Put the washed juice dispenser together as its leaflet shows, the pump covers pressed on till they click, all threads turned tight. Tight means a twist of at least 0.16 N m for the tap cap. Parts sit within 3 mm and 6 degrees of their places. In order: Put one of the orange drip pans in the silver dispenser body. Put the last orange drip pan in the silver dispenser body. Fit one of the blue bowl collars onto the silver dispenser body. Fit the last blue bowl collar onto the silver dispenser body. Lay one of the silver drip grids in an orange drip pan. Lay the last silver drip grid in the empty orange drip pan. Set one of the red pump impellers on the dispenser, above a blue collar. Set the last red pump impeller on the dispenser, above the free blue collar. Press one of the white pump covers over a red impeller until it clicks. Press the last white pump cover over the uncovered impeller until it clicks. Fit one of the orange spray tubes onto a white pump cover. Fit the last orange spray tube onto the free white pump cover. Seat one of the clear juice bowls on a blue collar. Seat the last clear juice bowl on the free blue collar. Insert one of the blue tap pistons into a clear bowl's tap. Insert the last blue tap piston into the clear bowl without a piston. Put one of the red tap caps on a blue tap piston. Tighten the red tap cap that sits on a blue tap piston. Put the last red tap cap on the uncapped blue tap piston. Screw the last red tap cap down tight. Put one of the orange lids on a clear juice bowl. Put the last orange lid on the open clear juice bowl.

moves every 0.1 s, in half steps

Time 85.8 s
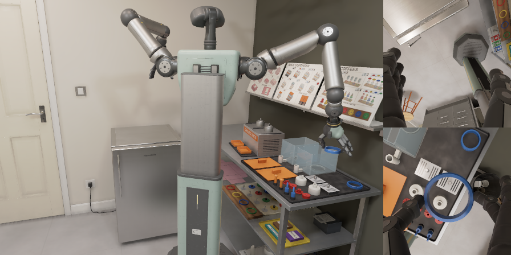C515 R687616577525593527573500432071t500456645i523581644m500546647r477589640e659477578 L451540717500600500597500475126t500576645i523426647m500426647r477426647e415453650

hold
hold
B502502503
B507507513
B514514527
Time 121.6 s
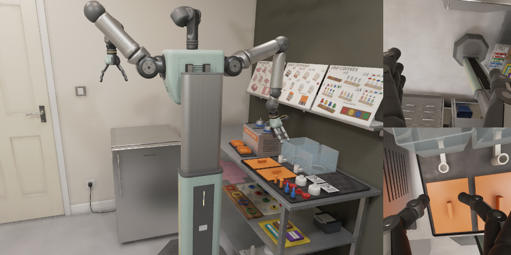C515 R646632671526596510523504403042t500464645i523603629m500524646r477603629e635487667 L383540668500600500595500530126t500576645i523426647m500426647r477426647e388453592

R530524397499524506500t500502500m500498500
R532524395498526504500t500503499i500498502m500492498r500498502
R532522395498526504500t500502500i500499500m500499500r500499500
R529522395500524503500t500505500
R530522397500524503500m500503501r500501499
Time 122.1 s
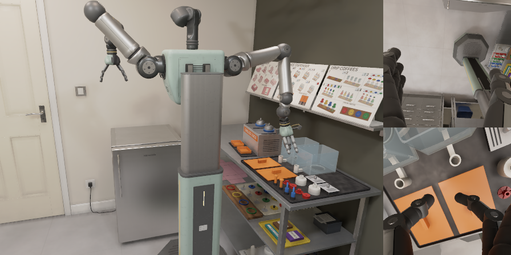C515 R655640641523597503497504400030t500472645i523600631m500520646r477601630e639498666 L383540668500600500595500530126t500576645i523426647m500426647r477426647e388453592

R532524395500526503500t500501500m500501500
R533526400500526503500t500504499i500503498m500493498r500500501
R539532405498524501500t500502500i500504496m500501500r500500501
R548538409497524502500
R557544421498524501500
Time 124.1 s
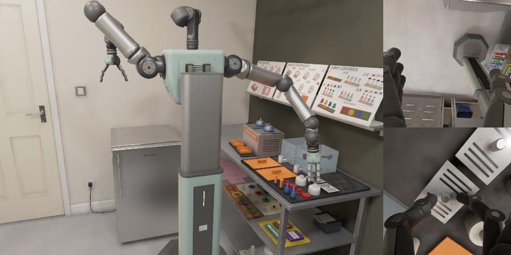C515 R685670606518598490453500412028t500476645i523602629m500522646r477601630e640543652 L383540668500600500595500530126t500576645i523426647m500426647r477426647e388453592

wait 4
R498500501
hold
hold
hold
Rt500503500m500497500
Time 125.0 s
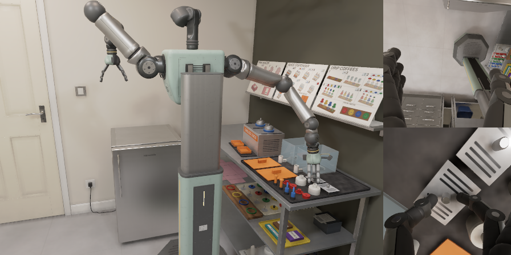C515 R685670606519598490453500412027t500476645i523602629m500522646r477601630e640543652 L383540668500600500595500530126t500576645i523426647m500426647r477426647e388453592

Rt500505500m500496500
hold
Rt500505500m500496500
Rt500505500m500496500
Rt500505500m500496500
Rt500505500m500496500
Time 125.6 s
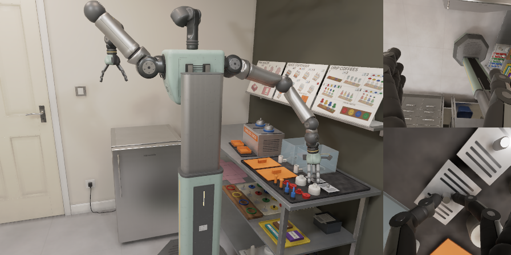C515 R685670606519598490453500412015t500482645i523602629m500516646r477601630e640543652 L383540668500600500595500530126t500576645i523426647m500426647r477426647e388453592

Rt500505500m500496500
Rt500505500m500496500
Rt500501500m500499500
Rt500504498i500499502m500494497r500500499
Rt500507497i500496503m500489495r500497503
Rt500508496i500494505m500487494r500494505
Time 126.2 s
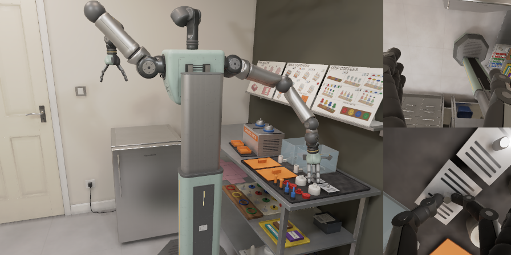C515 R685670606519598490453500412009t500486645i523600631m500513646r477598633e640543652 L383540668500600500595500530126t500576645i523426647m500426647r477426647e388453592

Rt500508497i500494505r500493505
Ri500494505m500488495r500493505
Rt500507498i500494505m500490497r500493505
Rt500504499i500493505m500494498r500493504
R499492498t500503499i500493504m500495499r500496503
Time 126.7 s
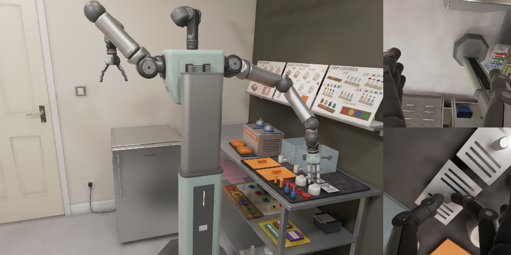C515 R685670606518598490453500412009t500486645i523591638m500513646r477588640e640543652 L383540668500600500595500530126t500576645i523426647m500426647r477426647e388453592

R496476498t500504499i500495503m500493498r500499501
R487452500t500504499i500496502m500495498r500499500
R472426504i500499501m500494498r500503498
R457414511t500504498r500504497
R448412518t500505498i500499501m500492497r500500499
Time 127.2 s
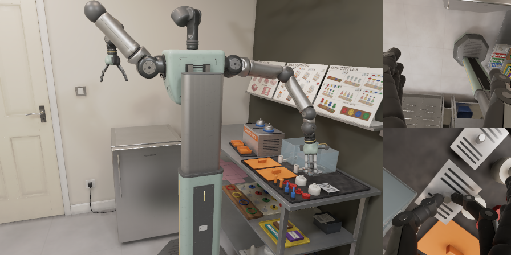C515 R678653608519598490453500412010t500486645i523587640m500513647r477591639e642529658 L383540668500600500595501530126t500576645i523426647m500426647r477426647e388453592

R438420528t500506497i500496502m500491496r500499501
R431428542t500507497m500490496r500495503
R430444553501502502500i500495502m500489495r500494504e490406516
R429458562501504502500t500508497i500495503m500488495r500497501e486414514
R427472568i500495502r500498501e485428510
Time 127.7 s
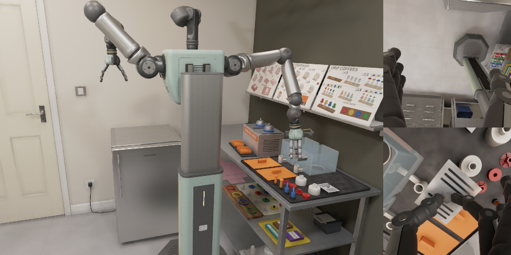C515 R659638622519598490451500413009t500486645i523581643m500512646r477584642e640503665 L383540668500600500595500530126t500576645i523426647m500426647r477426647e388453592

R426482571498502501500i500496502r500498501e483442511
R430492576r500496502e487456506
R430500579501504502500
R433504579
R431506580498504501500r500497501
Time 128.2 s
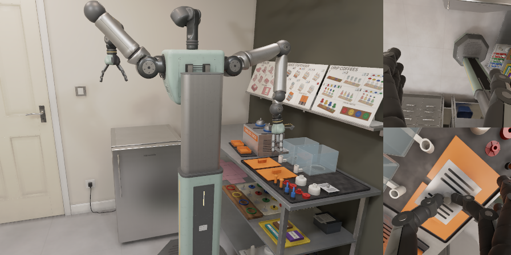C515 R640637643518598490449500414009t500486645i523578645m500512646r477581644e637492666 L383540668500600500595500530126t500576645i523426647m500426647r477426647e388453592

R433506579
R437506581500502500500
R438506583r500498501
R441508583500504500500
R444510588
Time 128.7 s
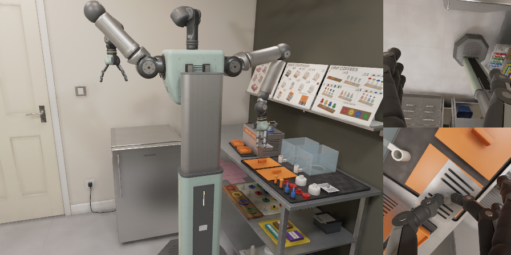C515 R623639667517598489447500415009t500486645i523578645m500512646r477578645e638497667 L383540668500600500595500530126t500576645i523426647m500426647r477426647e388453592

R448510589500502500500
R452512591500502500500
R455512592500502500500
R459514594500504500500
R465514594
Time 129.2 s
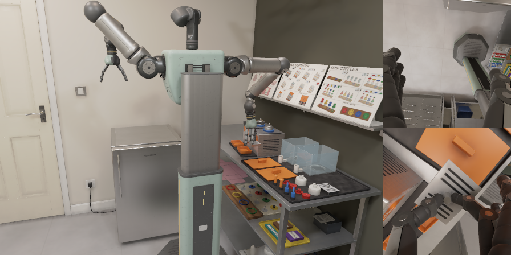C515 R610643693516598488445499417009t500486645i523578645m500512646r477577645e640517669 L383540668500600500595500530126t500576645i523426647m500426647r477426647e388453592

R469516596502502499500
R473518598502502499500
R476518598502502499500t500507497
R477518600502502499500t500506497m500490496
R479518599500502500500t500507497e451562554
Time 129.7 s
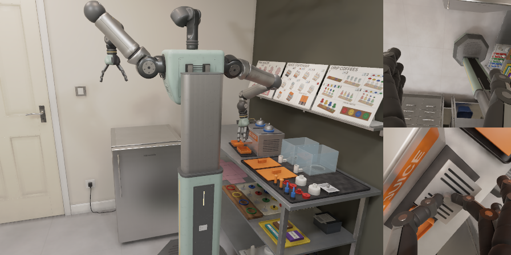C515 R603648720516598488443499418009t500486645i523578645m500512646r477577645e632542677 L383540668500600500595500530126t500576645i523426647m500426647r477426647e388453592

R479518599500502500500t500508497m500488495e444540568
R480516600502502499500e439526571
R479518599e433516576
R480518597e429508574
R483514588e429510564
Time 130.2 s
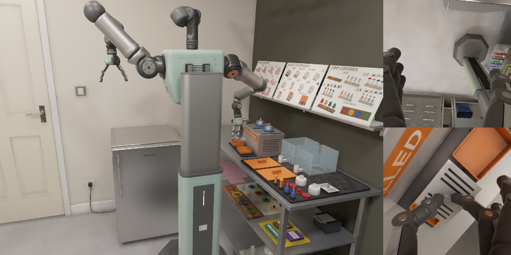C515 R598654748516598487442499419009t500486645i523578645m500512646r477577645e615549697 L382540668500600500595500530126t500576645i523426647m500426647r477426647e388453592

R488510571
R490506549
R494504525
R499500508t500506498m500490496
Rt500504499i500501500m500494498r500501499
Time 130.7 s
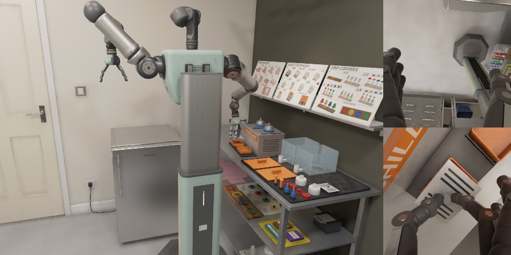C515 R596655758516598488442499419009t500486645i523578645m500512646r477577645e604551705 L382540668500600500595500530126t500576645i523426647m500426647r477426647e388453592

R500498497t500503499i500504498m500495498r500505497
R500498497502500499500i500507497r500507496
R499498498i500507496r500508496
Ri500506497r500506497
R499504496501502502500
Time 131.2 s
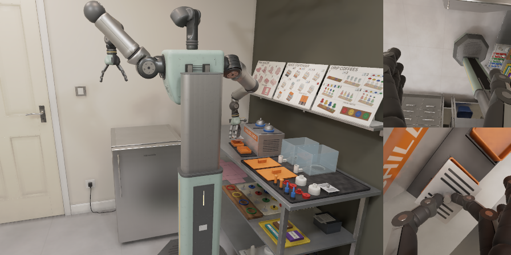C515 R596656758516598488442500419010t500486645i523586641m500513646r477586641e604551705 L382540668500600500595500530126t500576645i523426647m500426647r477426647e388453592

R499514496500502503500
R499522493500502503500i500501499r500502499
R498530494
R500528497501502502500
R499522498
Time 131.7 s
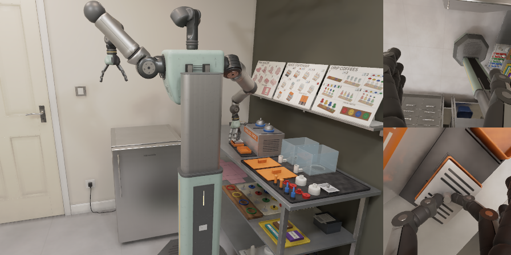C515 R596663757514598488440499420010t500486645i523587640m500513646r477588640e601554705 L383540668500600500595500530126t500576645i523426647m500426647r477426647e388453592

R500514497500500500500
hold
hold
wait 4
R499496496
hold
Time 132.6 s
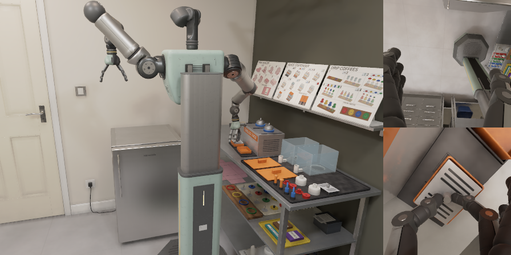C515 R595664757514598488440499420010t500486645i523587640m500513646r477588640e600555705 L382540668500600500595500530126t500576645i523426647m500426647r477426647e388453592

hold
hold
R502500499
R502504499
R502508499
R500510497
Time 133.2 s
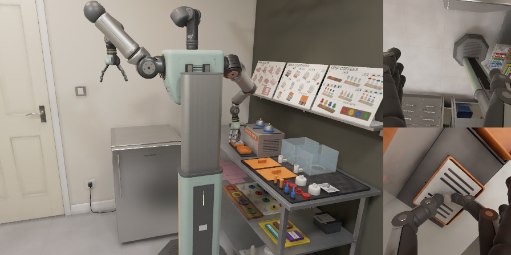C515 R596665757514598488440499420010t500486645i523587640m500513646r477588640e600556705 L382540668500600500595500530126t500576645i523426647m500426647r477426647e388453592

R500508497
R500498497m500493497
Rt500503499m500492497r500499500
Ri500499501r500498501
Ri500498501
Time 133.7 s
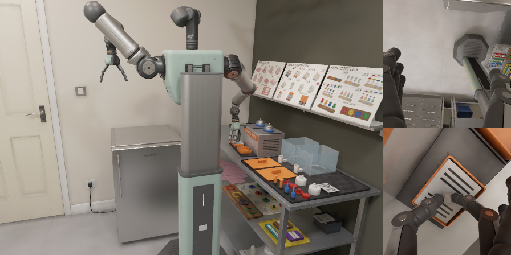C515 R596666757514598488440499420009t500486645i523587640m500513646r477587640e599556705 L382540668500600500595500530126t500576645i523426647m500426647r477426647e388453592

hold
hold
Rt500503499m500494498
R499500496i500501500r500501500
R500502497i500502499
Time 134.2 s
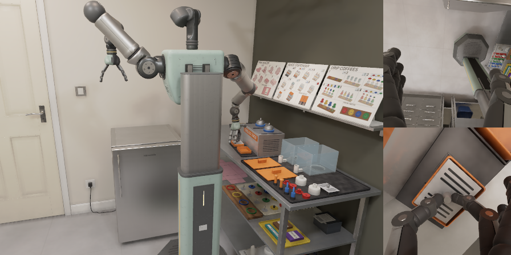C515 R596666757514598488440499420010t500486645i523586641m500513646r477586641e599556705 L382540668500600500595500530126t500576645i523426647m500426647r477426647e388453592

R500502497r500502499
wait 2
Rt500503499m500495498
Rt500501499m500498499
Rt500499500m500501500r500499500
hold
Rt500499500m500501500
Rt500499500m500501500
Rt500497500m500503500r500501500
Rt500493500i500503498m500506500r500504498
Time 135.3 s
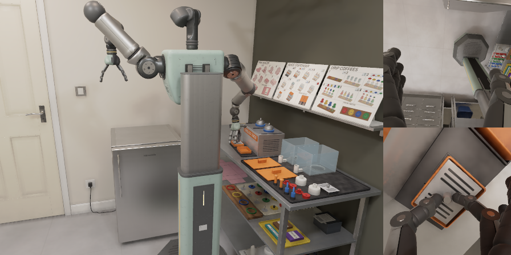C515 R596666757514598488440499420015t500483645i523587640m500516646r477587640e599557705 L382540668500600500595500530126t500576645i523426647m500426647r477426647e388453592

Rt500492500i500509494m500506500r500508495
Rt500494500i500511493m500505500r500510493
Ri500510493r500510493
Ri500507494r500508494
Ri500504496r500506496
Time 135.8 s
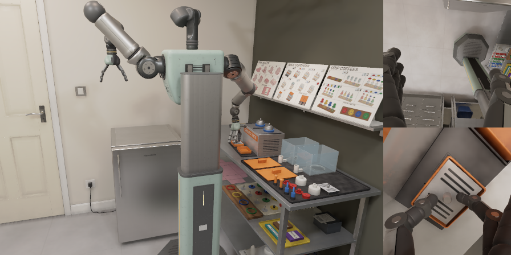C515 R596666757514598488440499420027t500477645i523598633m500521646r477600632e599557705 L382540668500600500595500530126t500576645i523426647m500426647r477426647e388453592

hold
Ri500502498
hold
Rr500501499
Ri500503498
R499486498r500502498
R500472497i500504497
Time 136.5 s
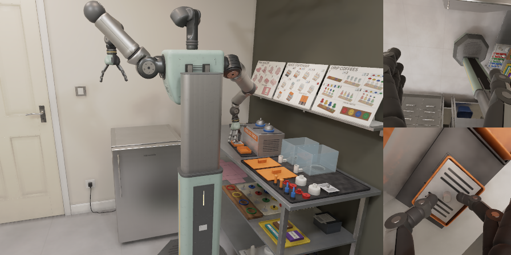C515 R596665757514598488440499420027t500476645i523598633m500522646r477601631e600556705 L382540668500600500595500530126t500576645i523426647m500426647r477426647e388453592

R499460483i500505496
R497456464
R503456436
R509462411500500503500
R516472398
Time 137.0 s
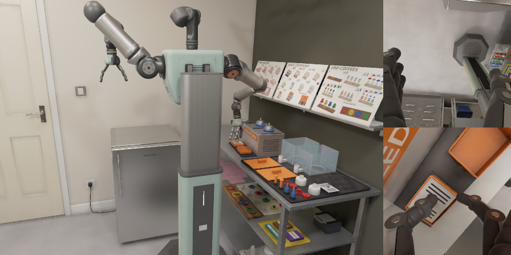C515 R597654742514598489440499420027t500476645i523602629m500522646r477601631e616550696 L383540668500600500595500530126t500576645i523426647m500426647r477426647e388453592

R522478393498500501500
R524484395
R525486393498498501500
R526490398500496500500
R529492395499494498500
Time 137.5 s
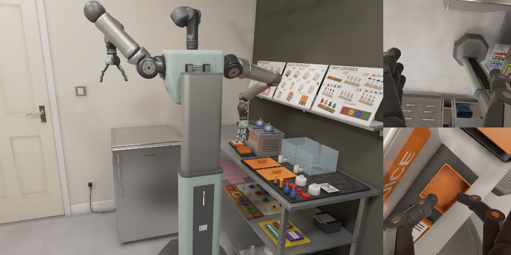C515 R604651714515598489442500418027t500476645i523602629m500522646r477601631e632537680 L383540668500600500595500530126t500576645i523426647m500426647r477426647e388453592

R529492395
R529490392498496501500
R529492395500494500500
R532492395500494500500
R533494397500496500500
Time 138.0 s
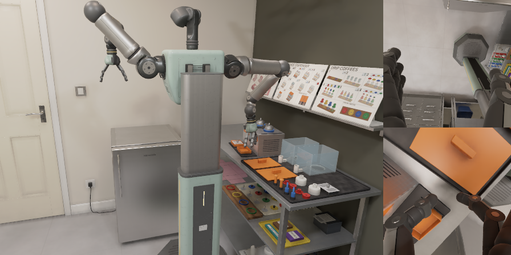C515 R613649685516598490446500416027t500476645i523603629m500522646r477601631e640521669 L383540668500600500595500530126t500576645i523426647m500426647r477426647e388453592

R536496400500496500500
R542498398500494500500
R546500400500494500500
R550502402499496498500e504464479
R552502405500496500500e500476484
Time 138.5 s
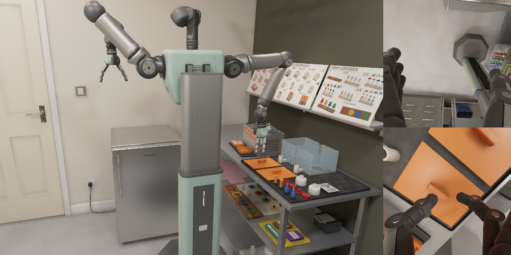C515 R625649659517598490450500413027t500476645i523603629m500522646r477601631e641508663 L383540668500600500595500530126t500576645i523426647m500426647r477426647e388453592

R555506408500496500500e501480492
R560508409500496500500
R563510412502496499500
R565512415
R565512418
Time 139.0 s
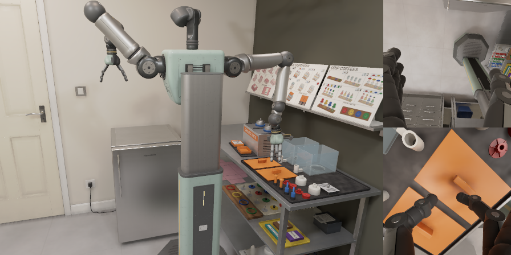C515 R642652635519598490453500412027t500476645i523603629m500522646r477601631e642508662 L383540668500600500595500530126t500576645i523426647m500426647r477426647e388453592

R569514420
R569516420
R572516417
R571514418
R569514420
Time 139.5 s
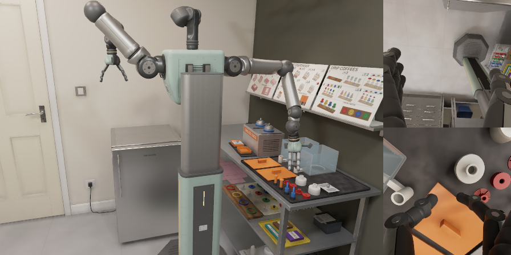C515 R662656613518598490453500412027t500476645i523603629m500522646r477601631e642521661 L383540668500600500595500530126t500576645i523426647m500426647r477426647e388453592

R570516421
R570516421
R571516418
R569514420
R566512425
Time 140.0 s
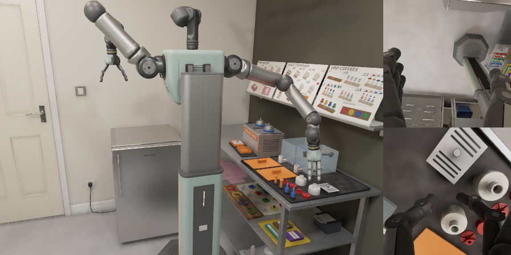C515 R681661592518598490453500412027t500476645i523603629m500522646r477601631e641541652 L383540668500600500595500530126t500576645i523426647m500426647r477426647e388453592

R559512430
R545510447
R530506464
R516502482
R506498495499500498500
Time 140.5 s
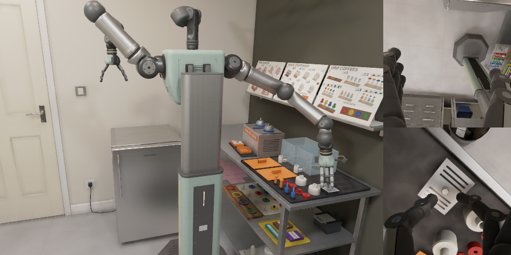C515 R690663581518598491453500412027t500476645i523603629m500522646r477601631e638552637 L383540668500600500595500530126t500576645i523426647m500426647r477426647e388453592

hold
hold
hold
R499500498
hold
R499502498
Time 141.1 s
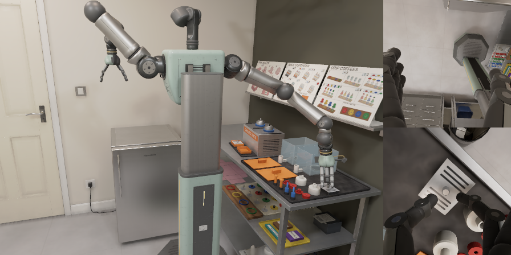C515 R690663582518598490453500412027t500476645i523603629m500522646r477601631e638552637 L383540668500600500595500530126t500576645i523426647m500426647r477426647e388453592

hold
hold
hold
R501512502
R503526500
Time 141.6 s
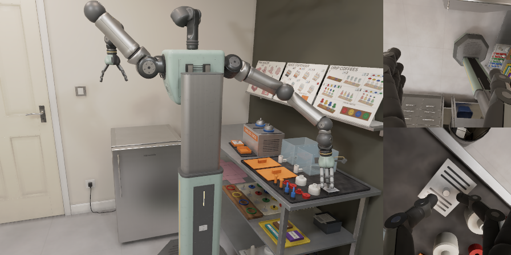C515 R691665582518598490453500412027t500476645i523603629m500522646r477601631e638553636 L383540668500600500595500530126t500576645i523426647m500426647r477426647e388453592

R503530498
R505526496
R503514498
hold
hold
hold
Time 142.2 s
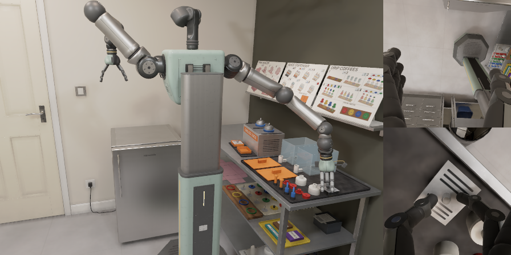C515 R692670581518598490453500412027t500476645i523603629m500522646r477601631e636556632 L383540668500600500595500530126t500576645i523426647m500426647r477426647e388453592

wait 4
Rt500503500m500497500r500502498
Rt500505500m500496500
Rm500496500
Rt500505500m500496500
Rt500505500m500496500
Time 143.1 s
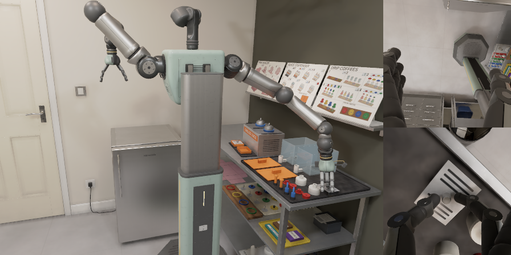C515 R692670581518598490453500412020t500480645i523603629m500518646r477600631e636556632 L383540668500600500595500530126t500576645i523426647m500426647r477426647e388453592

Rt500505500m500496500
Rt500505500m500496500
Rt500505500m500496500
Rt500501500m500495500
Rt500502499i500499500m500496499r500502498
Rt500505497i500497502m500492496r500500499
Rt500509496i500494505m500488494r500496503
